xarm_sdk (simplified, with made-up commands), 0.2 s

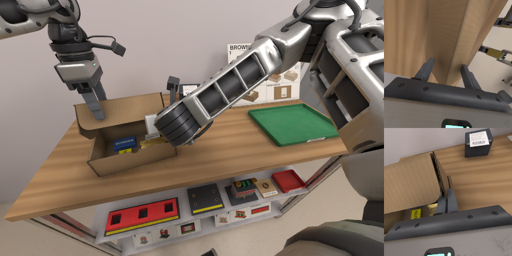R 473 -89 974, 84 -5 -54, -7 -100 -1, 2. L 505 72 1036, -4 1 -100, -100 6 4, 65. Base. Head -22 40. Camera 119 -33 1233, 71 -29 -64, -38 -93 0
right.set_servo_cartesian([472.6, -89.1, 973.7, -178.7, -57.1, -5.0])
right.set_gripper_position(17)
left.set_servo_cartesian([505.3, 72.1, 1036.2, 177.9, 0.2, -93.2])
left.set_gripper_position(499)
base.move(0.0, 0.0, 0.0)
head.move(-22.3, 40.1)

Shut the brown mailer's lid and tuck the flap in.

right.set_servo_cartesian([472.4, -89.0, 974.1, -178.8, -56.9, -5.1])
right.set_gripper_position(1)
left.set_servo_cartesian([508.7, 72.2, 1028.1, 187.4, 0.1, -93.2])
left.set_gripper_position(295)
base.move(0.0, 0.1, 0.0)
head.move(-22.2, 40.1)
